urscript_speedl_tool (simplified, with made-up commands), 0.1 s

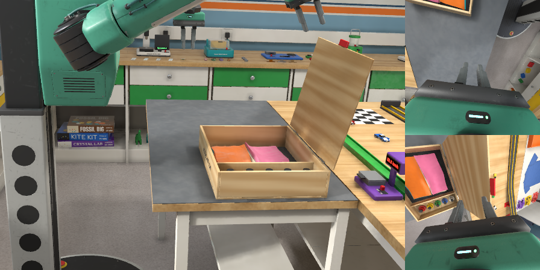R 342 151 1505, 43 90 6, 90 -43 12, 44. L -40 280 1803, 1 100 0, -99 1 -14, 22. Base. Camera 628, 2 33 94, 100 -5 0

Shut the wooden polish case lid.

right: speedl(in_tool([0.004, 0.097, 0.075, -0.02, 0.02, 0.00]), a=5)
right: rq_move(161)
left: speedl(in_tool([0.000, 0.000, 0.000, 0.00, 0.00, 0.00]), a=5)
left: rq_move(203)
set_base([0.000, 0.000, 0.00])
